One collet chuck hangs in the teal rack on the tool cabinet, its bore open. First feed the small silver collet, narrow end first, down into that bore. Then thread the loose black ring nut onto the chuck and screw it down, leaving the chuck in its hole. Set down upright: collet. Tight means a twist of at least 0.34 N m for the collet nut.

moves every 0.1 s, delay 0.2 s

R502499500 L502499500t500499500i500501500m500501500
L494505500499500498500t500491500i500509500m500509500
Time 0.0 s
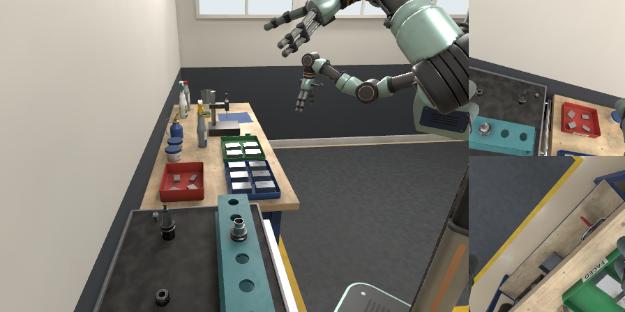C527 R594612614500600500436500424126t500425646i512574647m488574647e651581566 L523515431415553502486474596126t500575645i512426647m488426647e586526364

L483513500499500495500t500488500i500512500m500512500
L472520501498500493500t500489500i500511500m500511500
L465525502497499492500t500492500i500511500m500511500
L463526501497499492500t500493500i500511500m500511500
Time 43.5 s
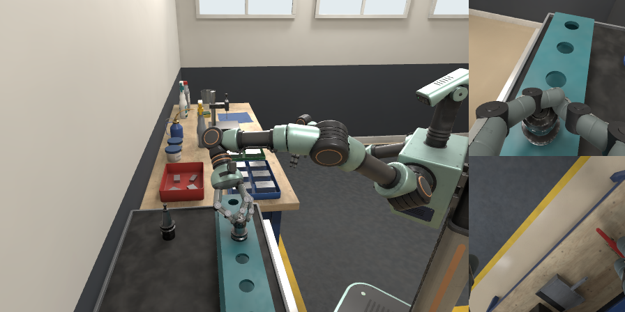C527 R594692614500600500436500424126t500425646i512574647m488574647e651661566 L500624400526560425405500468007t500514644i512508639m488472647e562581422

L501501502
L501504503
L500510501
L498517500
L498520499t500473485m500528491
L498521498
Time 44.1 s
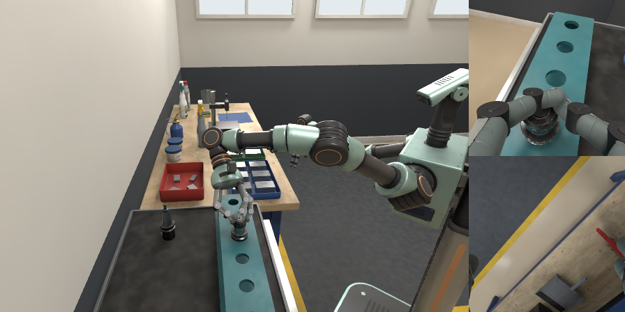C527 R594692614500600500436500424126t500425646i512574647m488574647e651660566 L499625400525560424405499468007t500514644i512508639m488471647e561582423

R498499499 L499518498
hold
hold
hold
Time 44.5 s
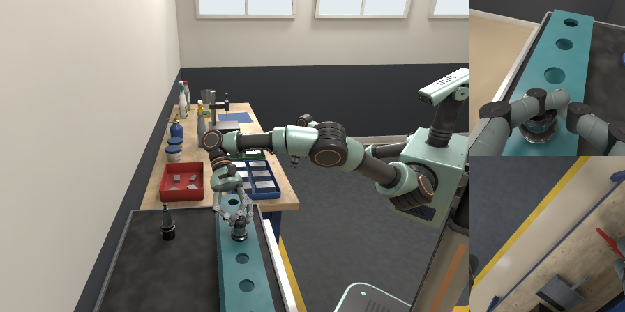C527 R594692614500600500436500424126t500425646i512574647m488574647e651660566 L499626400525560424405498468006t500515644i512512636m488470647e560583423

L498520498501503499500
L498522498501508499500
L498524498502511499500
L498525498502512498500
L498525498502508498500t500473485i500500501
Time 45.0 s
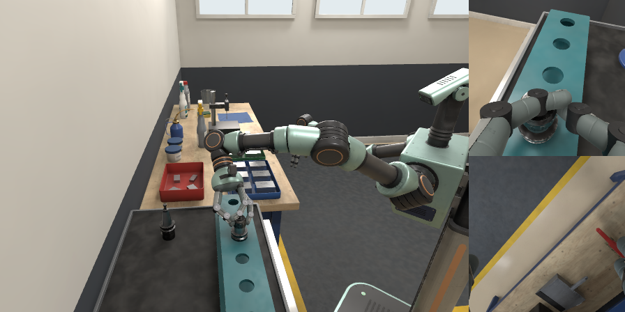C527 R595692614500600500436500424126t500425646i512574647m488574647e651660566 L499626400519559422403498475006t500515644i512513635m488470647e562580421

L497525497502504498500
L497524497
hold
L497524497502502497500
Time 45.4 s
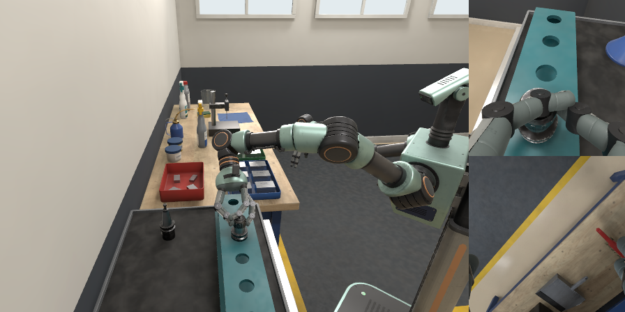C527 R595692614500600500436500424126t500425646i512574647m488574647e651660566 L499627400511559420401497484005t500515644i512515634m488470647e564578419

L498525497502508497500
L498526498502515498500
L498526498502519498500
L499527498502520497500
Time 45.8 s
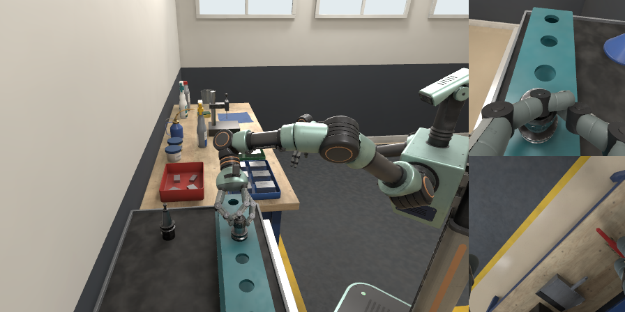C527 R595692615500600500436500424126t500425646i512574647m488574647e651660566 L499627400506559419400497491005t500514644i512515634m488470647e566576415

L499527499501520497500
L499527500501520496500
L499527500502520496500
L496503498500496500500
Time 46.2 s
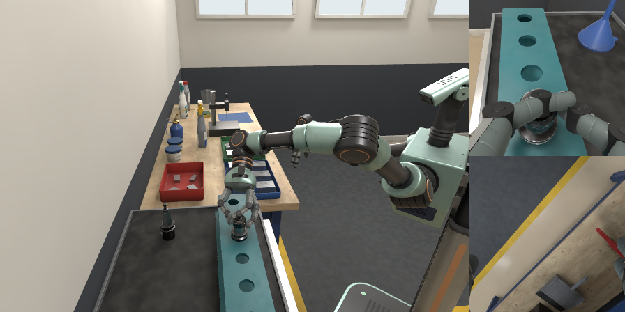C527 R595692614500600500436500424126t500425646i512574647m488574647e651660566 L499627401483558420402497518004t500515644i512516633m488470647e572573403

L496503498500498499500
hold
R502497498 L502504498
hold
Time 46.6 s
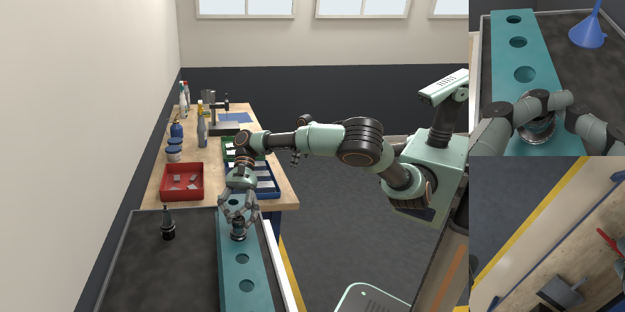C527 R593693615500600500436500424126t500425646i512574647m488574647e651660566 L498626401479558421403498525004t500511643i512513635m488467647e574573401

R500500499 L500504498
hold
L500504498501501501500
hold
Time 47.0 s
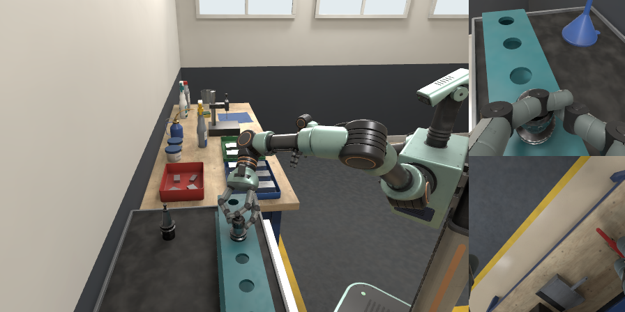C527 R594692614500600500436500424126t500425646i512574647m488574647e651660566 L498626401478558422403498526004t500512643i512514635m488467648e574573401

hold
hold
L501504499
hold
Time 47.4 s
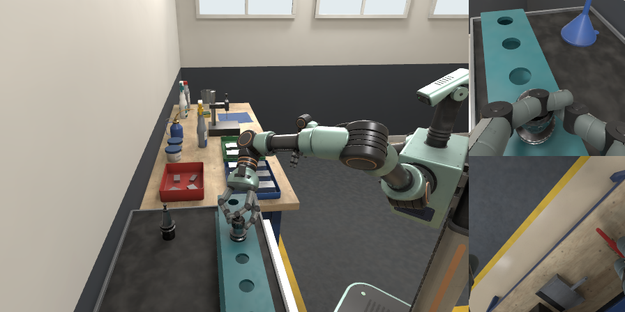C527 R594692614500600500436500424126t500425646i512574647m488574647e651660566 L498626400477558422404497527004t500512643i512514635m488467648e574573400

R501500499
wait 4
Lt500486493m500519496
L502504498t500499499i500500501m500502500
L503504498t500501500i500498500m500499500
L503503498t500502500i500496501m500497500
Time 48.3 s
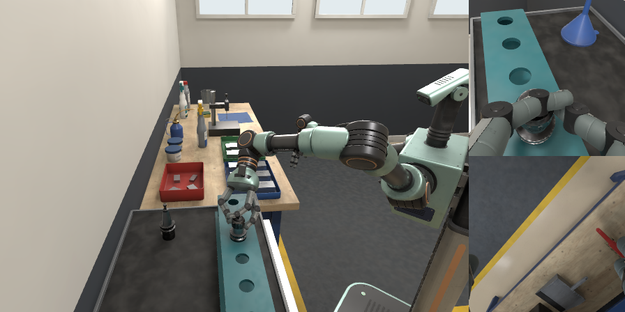C527 R594692614500600500436500424126t500425646i512574647m488574647e651660566 L498626400477558422404497527006t500514644i512515634m488467648e574573400

L503501498t500502500i500494502m500496500
L504499499t500507501i500483507m500493500
L505498499t500515501i500458511m500491499
L505496499t500515502i500458512m500495499
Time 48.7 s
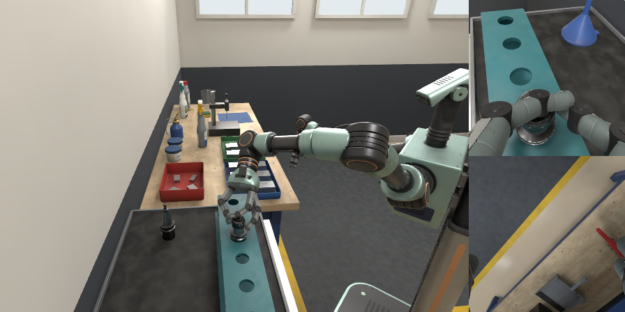C527 R594692614500600500436500424126t500425646i512574647m488574647e651660566 L498626400477559422404497527010t500515643i512513633m488462648e574573399

L504497499t500511501i500460511m500500499
L504500499i500457509m500505500
Li500455507m500507500
Li500453506m500511500
